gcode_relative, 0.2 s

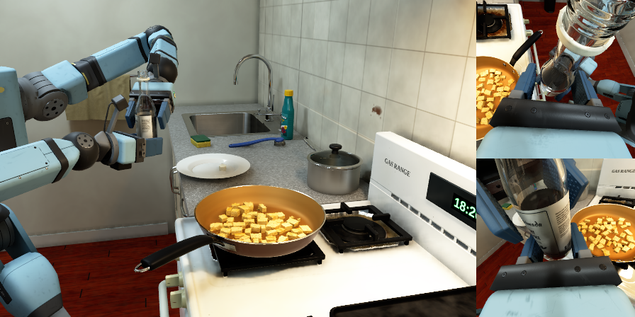R 504 249 256, 14 98 -14, 99 -14 0, 45. L 501 247 314, 39 -77 -50, -89 -45 0, 62. Camera 1155 -395 527, -51 80 -32, 84 54 0

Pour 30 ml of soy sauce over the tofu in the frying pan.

T1 G91 G1 X0.0 Y0.1 Z0.0 A0.0 B0.0 C0.0 S35.1
T2 G91 G1 X1.7 Y-4.0 Z-1.0
